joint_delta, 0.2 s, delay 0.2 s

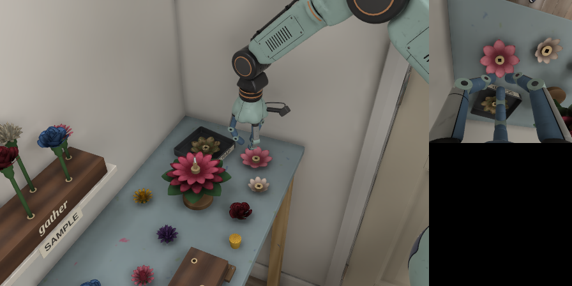R joints -9 42 88 -1 43 -88, 547 85 76, 2 0 -100, -12 99 0, 20, tips 0 -18 147, 15 9 147, -16 9 147. Torso joints 286. Base. Camera -55 692 790, 60 -48 -65, -65 -76 -3

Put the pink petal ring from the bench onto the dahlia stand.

R508496543500466482499t500500500i500500500m500500500
